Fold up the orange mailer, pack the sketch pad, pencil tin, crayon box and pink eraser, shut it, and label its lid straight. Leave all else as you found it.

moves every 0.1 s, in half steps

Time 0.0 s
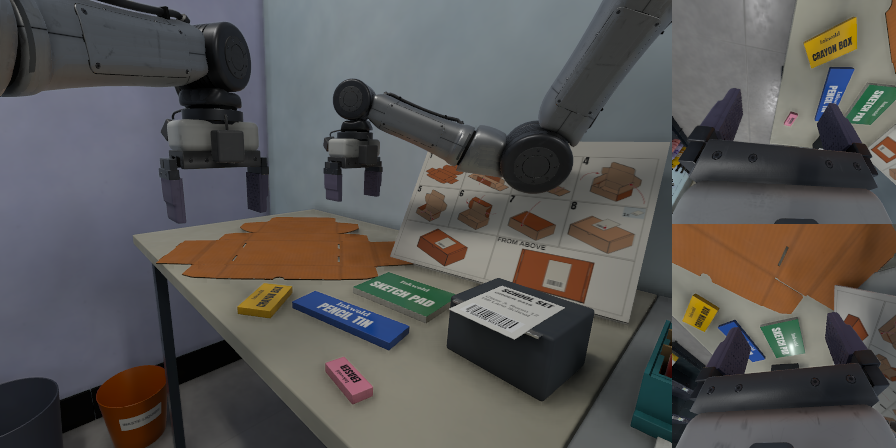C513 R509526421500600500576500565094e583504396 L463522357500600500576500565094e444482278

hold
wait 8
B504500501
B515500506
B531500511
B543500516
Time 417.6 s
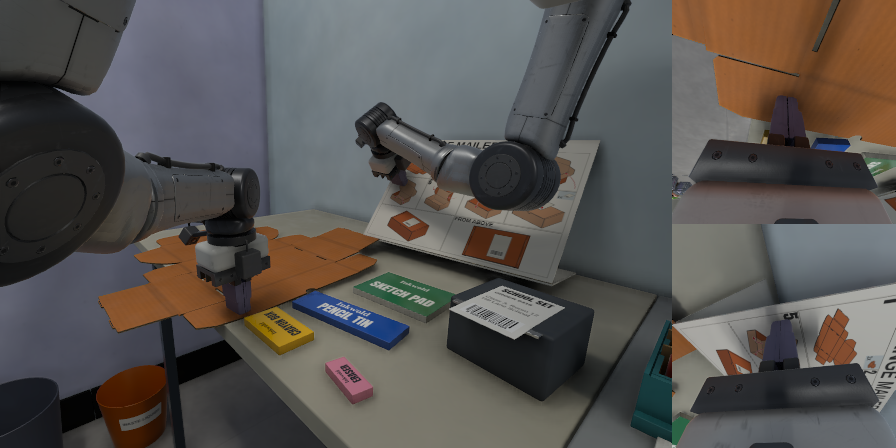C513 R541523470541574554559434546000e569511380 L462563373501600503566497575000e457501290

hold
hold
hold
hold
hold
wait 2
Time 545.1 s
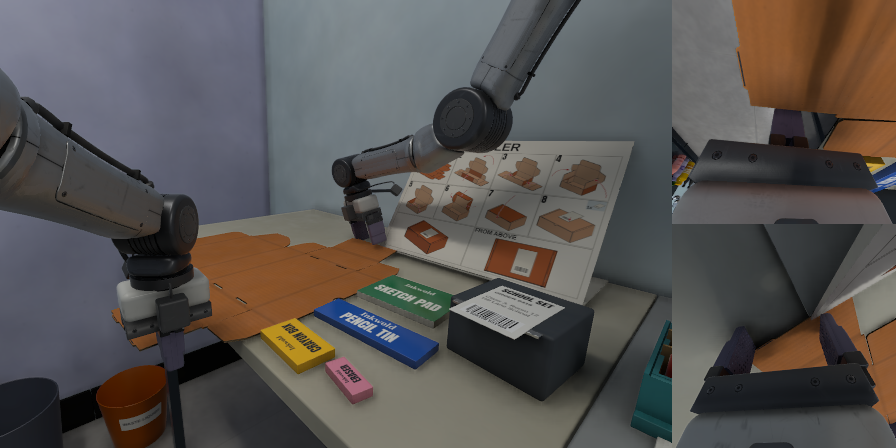C513 R522560459529595491537481409080e559490402 L448569347500600500579500561000e451481277

hold
hold
hold
hold
hold
hold
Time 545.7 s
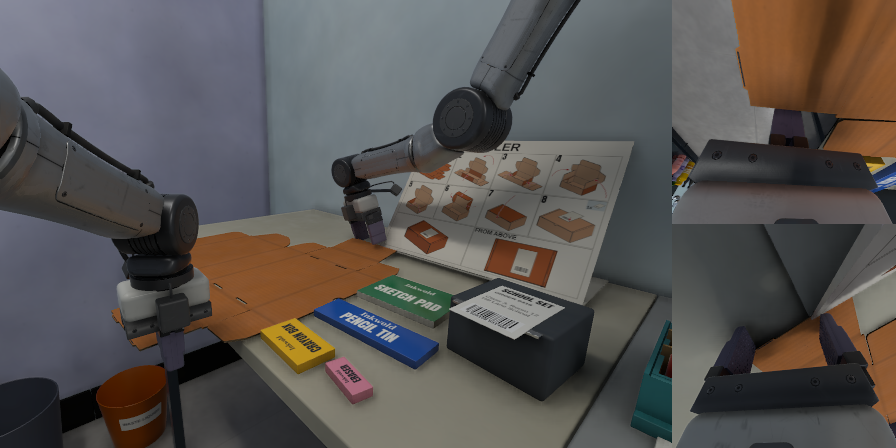C513 R522560459529595492537481409081e559490403 L448569347500600500579500561000e451481277

hold
hold
hold
hold
hold
hold
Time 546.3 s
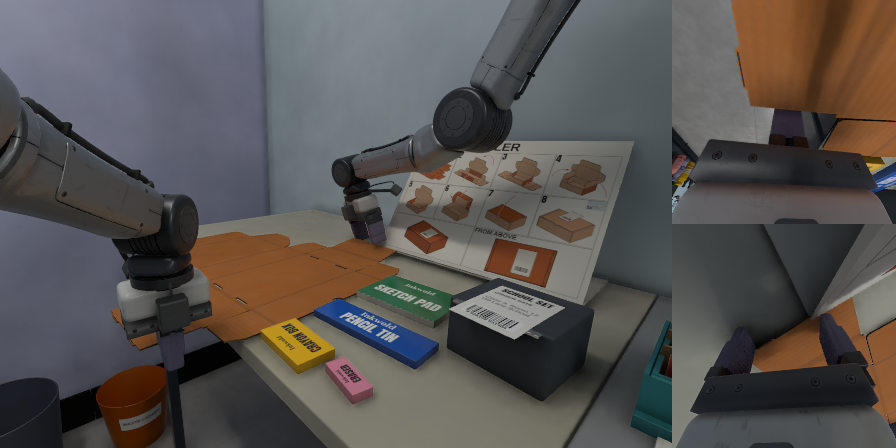C513 R522560459529595491537481409080e558490403 L448569347500600500579500561000e451481277

hold
hold
hold
hold
hold
hold
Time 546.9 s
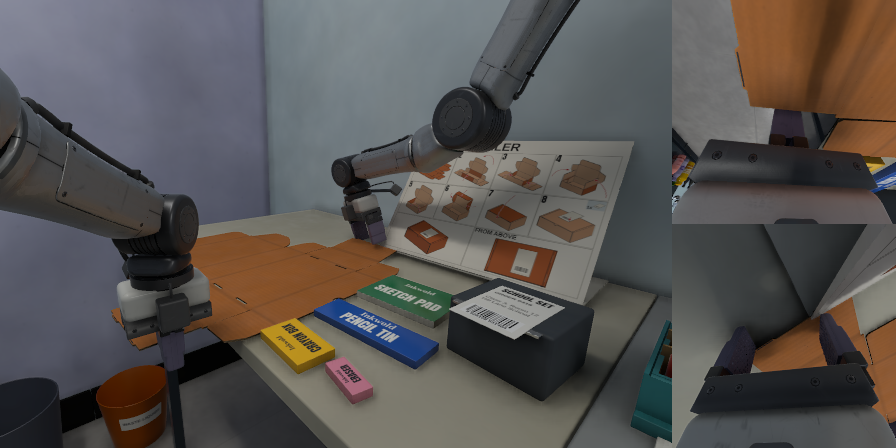C513 R522560459529595491537480409081e558490403 L448569347500600500579500561000e451481277

hold
R514540490502464516508 L500500500
R513540493501464514500 L499500502
L497500503
R511540495 L495500505
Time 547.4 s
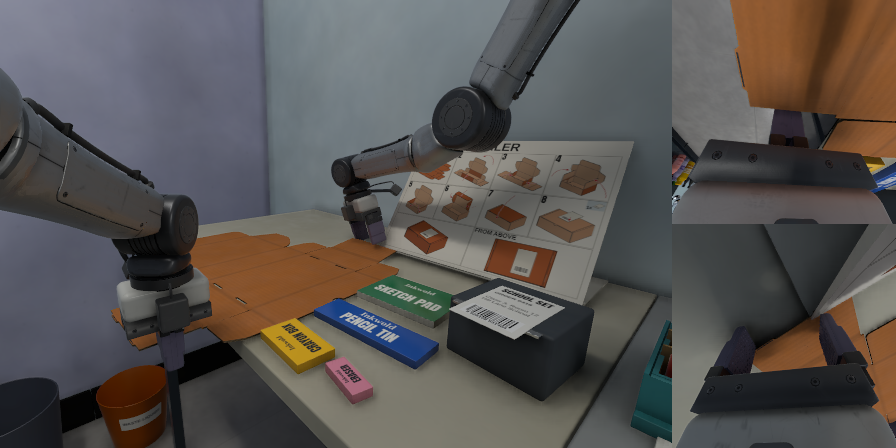C513 R522560459529595491538480409082e558489403 L447569348500600500579500561000e451481277

R509540496 L495498505
L495498505
R508538498503464512490 L495498505e492496508
R508538498503464514494 L496500507
R506538500 L494500508
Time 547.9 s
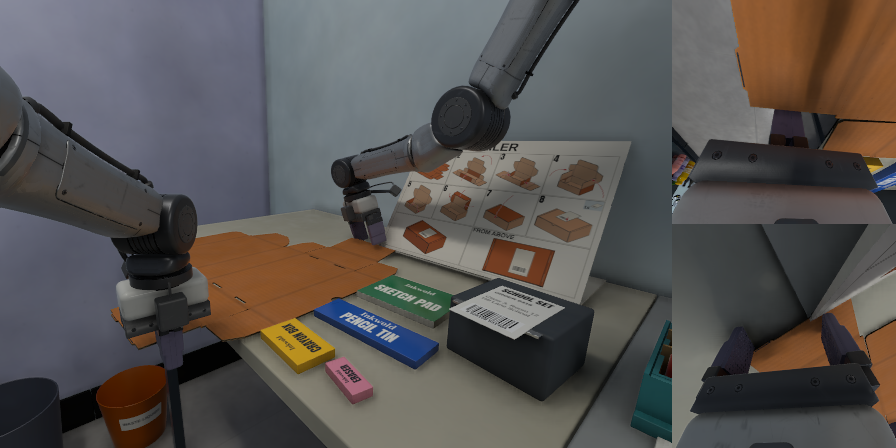C513 R522560459529595491537480409084e558489404 L447569348500600500579500561000e450480279

R506536500 L494498508
R506538500 L492496510
R506538500 L492498508
L493500504
R506538499 L493498504
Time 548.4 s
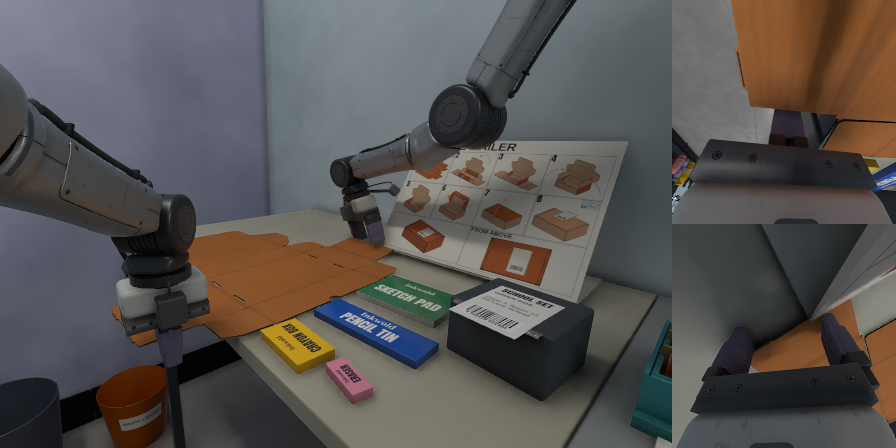C513 R522560461529595491537480409085e557488405 L446569350500600500579500561000e450480280

R504538499 L491498506
R504538499504464516504 L491498506
R504538499 L492498508
R504538501 L492498508
R504538501 L492498508
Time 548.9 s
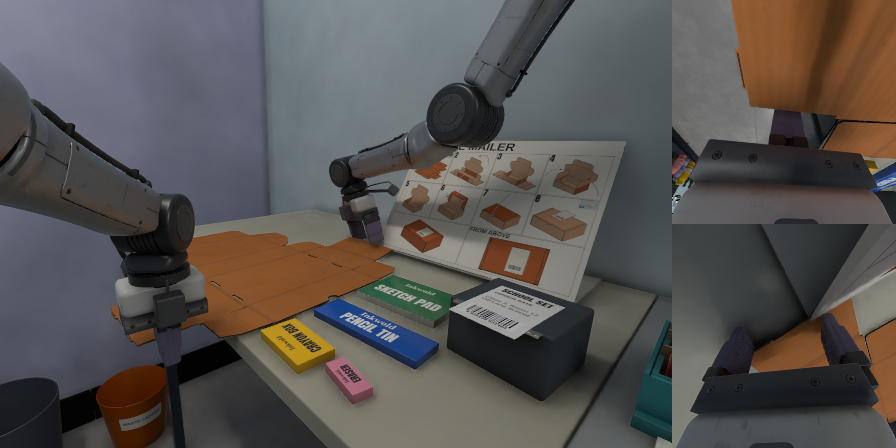C513 R521560461529595490537479409084e556488406 L445569350500600500579500561000e450481281

R502538501 L492498508
R502538501 L492498508
R506538499503464514490 L492498508
R505538497 L491498506
R505538497504462516496 L491498506
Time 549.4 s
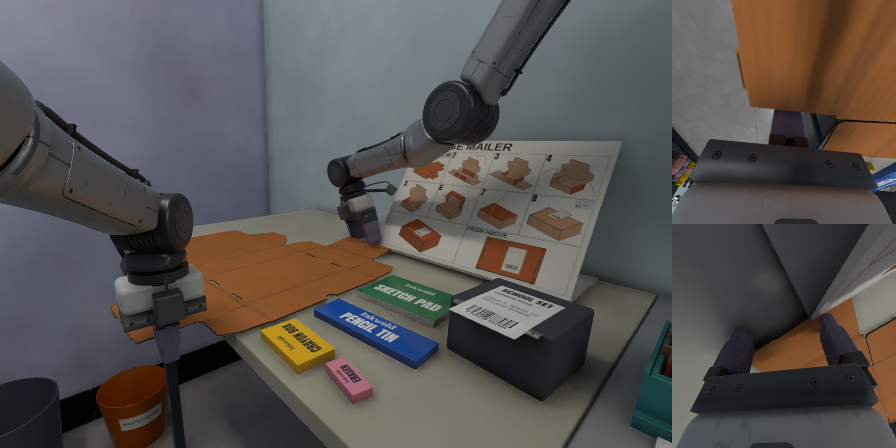C513 R520560463530595490536479409082e555486408 L444569351500600500579500561000e449481282

R505538497 L491498506
R506538499 L492498508
R504538499 L492498508
L493498506
R503538497 L491498506
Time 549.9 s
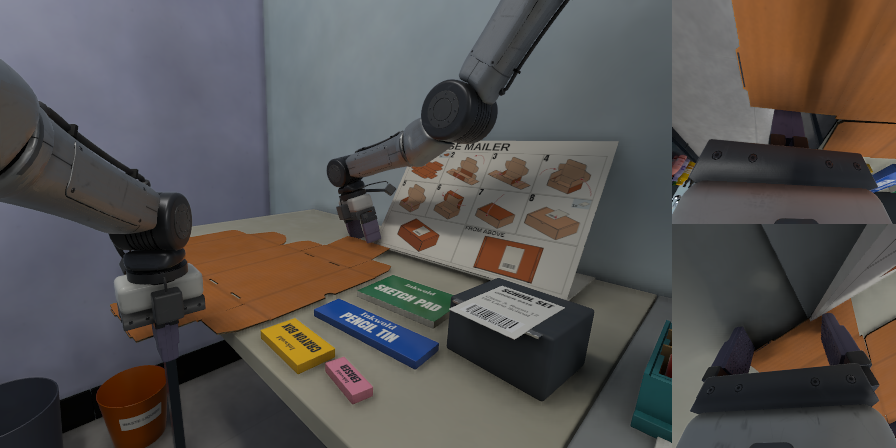C513 R519560463529595491537480409084e554486409 L443569352500600500579500561000e449481283

R504538499 L491498506
R504538499 L492498508
R504538499504462516504 L492496508
R504538499 L492496508
R504538499504462516490 L490498509
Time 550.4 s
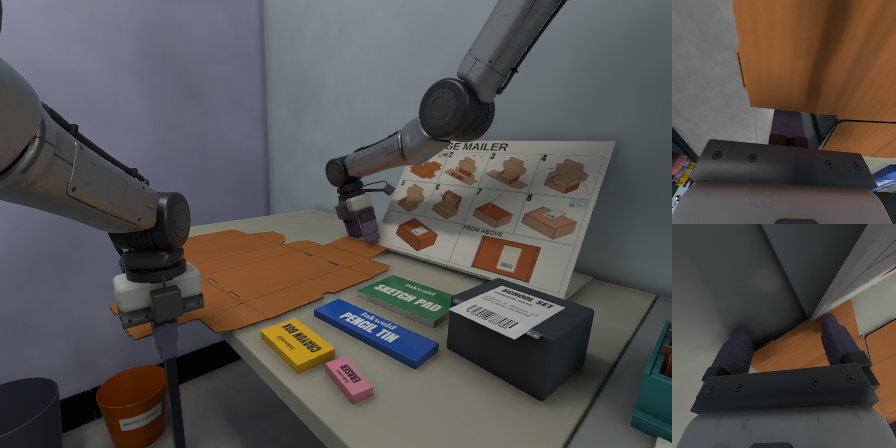C513 R519560464529595491537480409085e553485410 L443569353500600500579500561000e449481283

R504538499 L492498508
R504538499 L492498508
R502538500 L492498508
R503538497 L492498508
R505538497504462517496 L491498506
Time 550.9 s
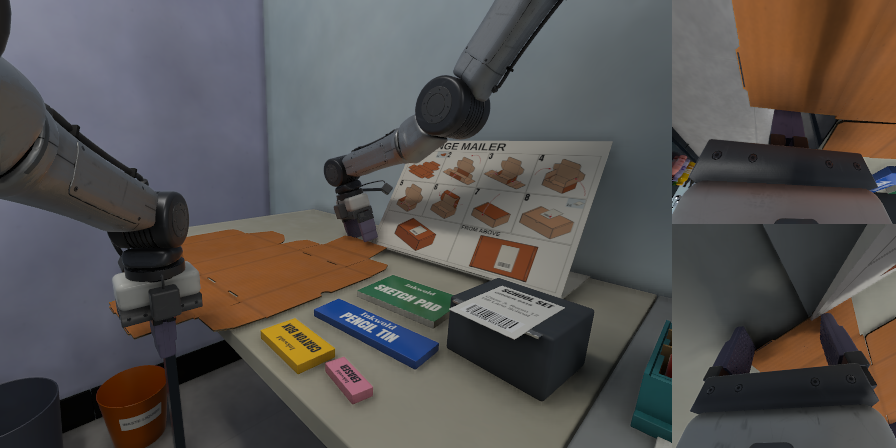C513 R518560465530595491536480409082e552484411 L442569354500600500579500561000e449481285

R505538497 L492498508
hold
hold
hold
hold
R508538492
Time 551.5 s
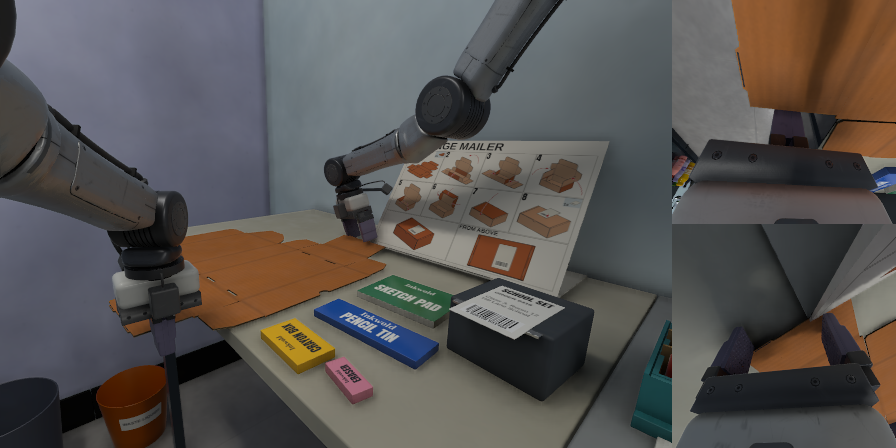C513 R517560466529595491537481409085e552484412 L441569355500600500579500561000e449481285

hold
hold
hold
hold
hold
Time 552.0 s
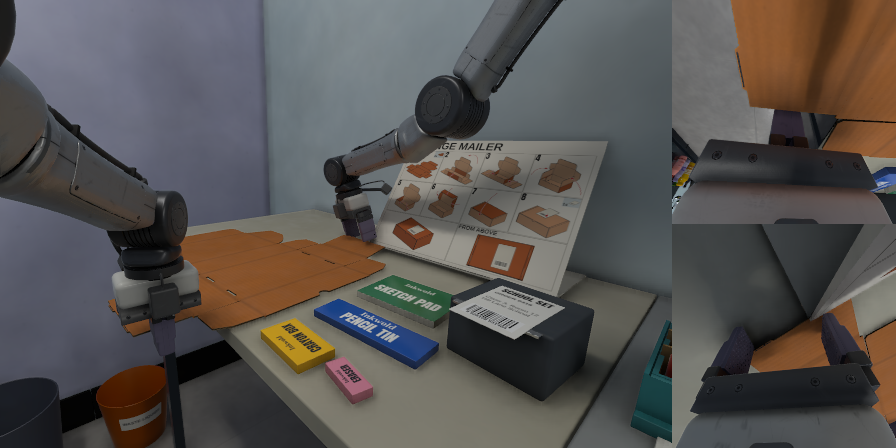C513 R517560466528596492538481409085e552484412 L441569355500600500579500561000e449481285

hold
hold
hold
hold
hold
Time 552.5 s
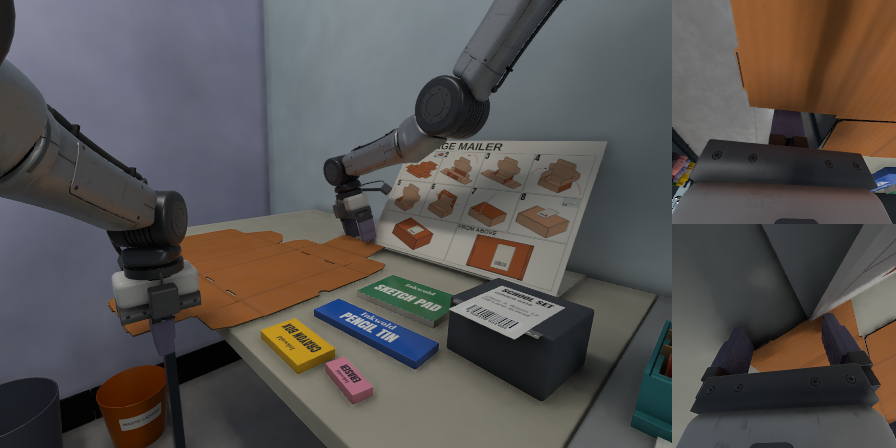C513 R517560466528596492538481409085e552484411 L441569355500600500579500561000e449481285

hold
hold
L511496485
L522488472
L526466471
L519446485500500500500
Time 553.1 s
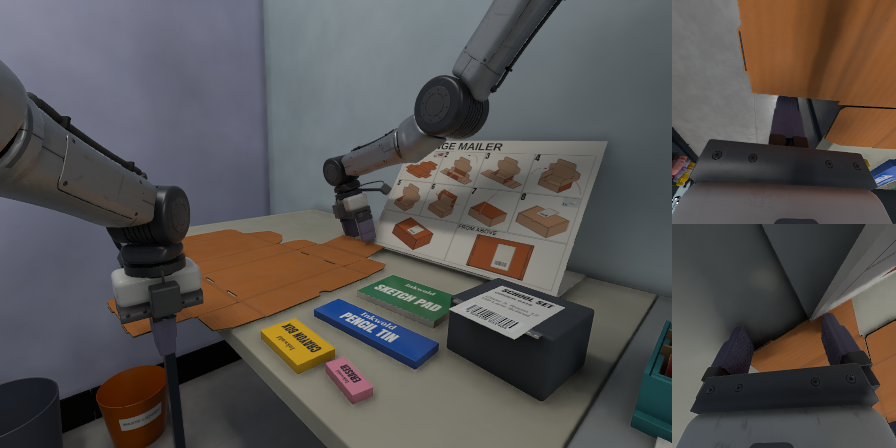C513 R517560466528596491538481409085e552484411 L444566352500600500579500561000e449480280

L499440511502500501500
L486452528
L474472546
R516536496503466514504 L465492556500500500500
R516536496503466512490 L459504560502500501500
